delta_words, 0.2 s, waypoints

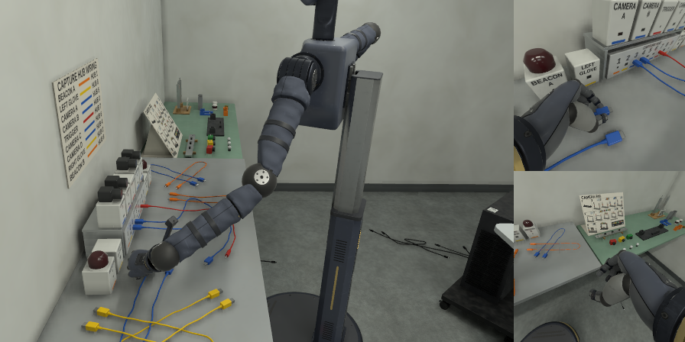R 149 536 1828, -34 85 -39, -75 0 66, 17, tips 15 24 125, 15 70 125, 6 44 74, -10 40 66, -21 39 59. L -279 757 1002, 11 79 61, 98 0 -18, 1, tips 16 -34 124, 16 -60 126, 6 -40 63, -9 -38 59, -20 -38 54. Base. Camera 776, 2 40 92, 100 -5 0

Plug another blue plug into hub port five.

R right 1 close 1t500500500i500500500m500499499r500500500l501499499 L up 16 away 1 tipnear 1 ccw 1 close 1t505461478i509541475m500500500r500500500l500500500 B500500500
